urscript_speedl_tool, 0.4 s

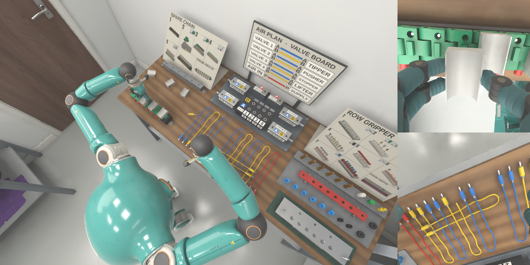R -23 817 182, 0 100 0, -51 0 86, 126, tips 0 -75 146, 12 74 147, -12 74 147. L -356 915 562, -1 100 -1, 78 0 -63, 32, tips 0 24 145, 12 -24 146, -12 -24 146. Base. Camera 1905, -5 93 36, 100 6 0

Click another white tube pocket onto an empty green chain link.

speedl(in_tool([0.000, 0.000, 0.000, 0.00, 0.00, 0.00]), a=5) # right
rq_move(0) # right
set_thumb([0.000, 0.000, 0.000]) # right
set_index([0.000, 0.000, 0.000]) # right
set_middle([0.000, 0.000, 0.000]) # right
speedl(in_tool([0.000, 0.000, 0.000, 0.00, 0.00, 0.00]), a=5) # left
rq_move(221) # left
set_thumb([0.000, 0.000, 0.000]) # left
set_index([0.000, 0.000, 0.000]) # left
set_middle([0.000, 0.000, 0.000]) # left
set_base([-0.016, 0.062, 0.004])
